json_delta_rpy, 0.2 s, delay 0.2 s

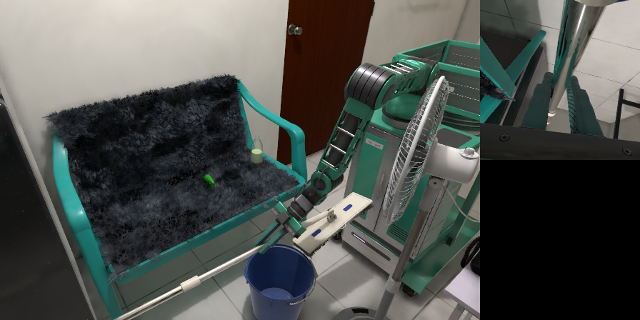R 966 -99 464, 72 -17 -67, 7 98 -18, 21. Camera 1495 494 1331, -50 -68 -53, -81 59 0

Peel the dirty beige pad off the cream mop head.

{"arm": {"position": {"x": 10.2, "y": -17.8, "z": 20.9}, "rotation": {"roll": 0.6, "pitch": 0.0, "yaw": 2.3}, "grip": 0.00}}
